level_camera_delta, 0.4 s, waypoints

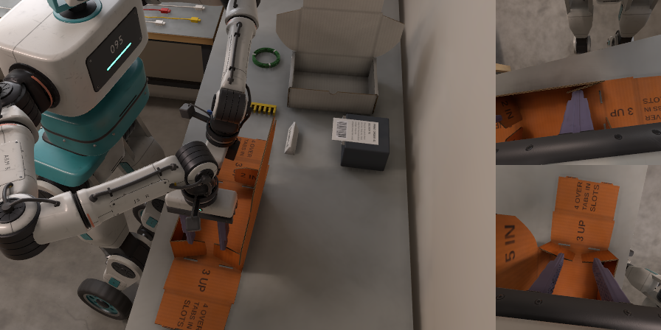R -84 957 559, 1 100 0, -98 1 22, 60. L -99 984 730, -25 97 -1, 22 7 97, 0. Base. Camera 1040, 0 78 62, 100 0 0

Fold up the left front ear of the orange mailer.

R500512498500500502501 L530503516493499493501 B500500500
